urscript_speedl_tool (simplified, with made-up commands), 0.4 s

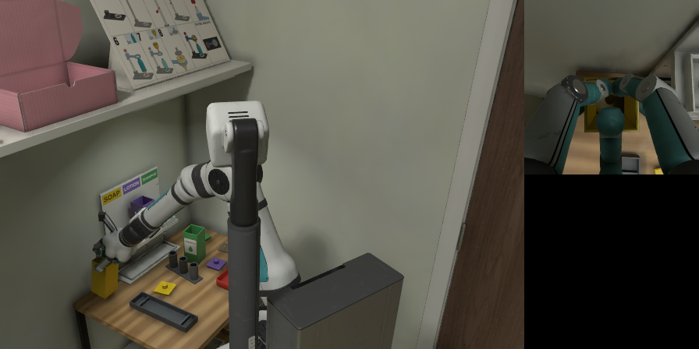R -466 871 1211, -63 70 32, 77 58 26, 29, tips 0 -12 147, 12 -3 147, 21 28 148, 12 -17 93, -33 -12 147. Camera 1802, 1 43 90, 100 -2 0

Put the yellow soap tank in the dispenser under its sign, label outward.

speedl(in_tool([0.003, -0.001, 0.001, -0.12, 0.21, 0.24]), a=5)
rq_move(232)
set_thumb([0.000, 0.000, 0.000])
set_index([0.000, 0.000, 0.000])
set_middle([0.000, 0.000, 0.000])
set_ring([0.000, 0.000, 0.000])
set_little([0.000, 0.000, 0.000])
